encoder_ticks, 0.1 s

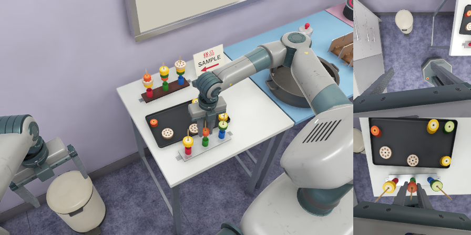R joints 90 34 -93 120 -92 87 104, 505 -117 99, 1 0 -100, -31 -95 0, 30. L joints -22 128 23 111 123 -75 32, 496 416 295, 0 0 -100, 0 -100 0, 128. Torso joints 663. Base. Camera 21 338 1014, 52 -35 -78, -59 -81 -3
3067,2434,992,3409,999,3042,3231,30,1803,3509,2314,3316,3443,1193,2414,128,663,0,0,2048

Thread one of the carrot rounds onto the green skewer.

3065,2432,991,3407,998,3041,3231,0,1802,3509,2314,3315,3443,1193,2414,128,663,0,0,2048
